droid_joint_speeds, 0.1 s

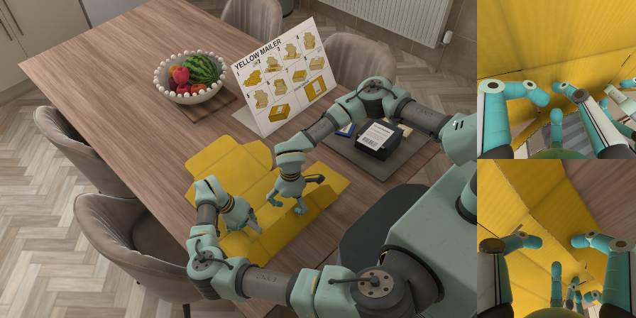R joints 81 13 -106 89 -121 85 123, 469 -15 35, -3 1 -100, -36 93 2, 49, tips 0 -32 132, 30 16 133, -28 16 132. L joints 66 28 -83 69 -106 91 -52, 505 112 17, -26 -40 -88, 53 -82 21, 10, tips 0 0 146, 17 -10 109, -16 -10 108. Torso joints 360. Base. Camera -47 526 1127, 54 -38 -75, -66 -75 -9

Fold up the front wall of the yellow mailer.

[0.20, 0.14, 0.00, 0.75, -0.26, 0.14, 0.57, 0.73, 0.000, 0.000, 0.000, 0.000, 0.000, 0.000, 0.000, 0.000, 0.000, 0.00, 0.01, 0.00, 0.01, 0.00, 0.00, 0.01, 0.87, 0.000, 0.000, 0.000, 0.000, 0.000, 0.000, 0.000, 0.000, 0.000, 0.000, 0.000, 0.000, 0.00]
